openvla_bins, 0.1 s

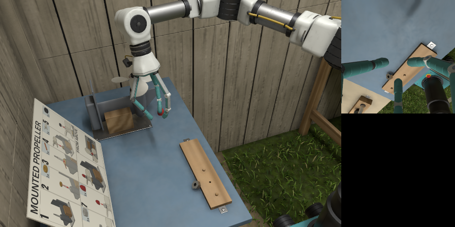R -40 1 951, 21 87 45, 92 -34 22, 37, tips 0 -25 200, 21 12 200, -21 12 199. Base. Camera 1583, -5 -75 -66

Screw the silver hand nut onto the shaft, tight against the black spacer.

134 142 125 127 119 109 54 128 128 128 128 128 128 128 128 128 128 128 128
